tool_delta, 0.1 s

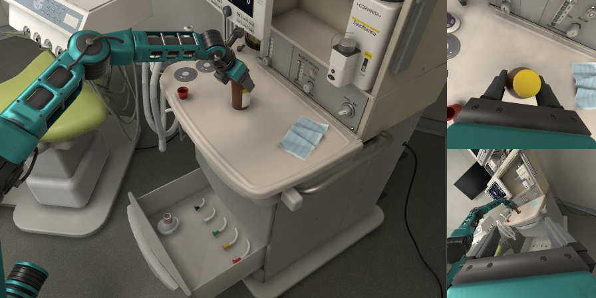R -167 542 105, 45 7 89, 79 44 -44, 94. L 48 694 901, 39 84 38, 71 0 -71, 59. Camera 1612, -1 74 67, 100 1 0

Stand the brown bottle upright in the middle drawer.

R500500500 L500500500500500500495
